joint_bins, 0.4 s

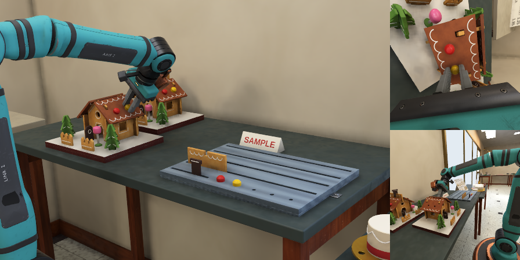R joints -10 -9 113 41 83 -12, 513 227 122, -16 63 -76, -19 74 65, 20. Camera -232 -1210 474, 55 79 -27, 81 -58 -4

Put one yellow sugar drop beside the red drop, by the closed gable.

127 128 128 128 127 128 45
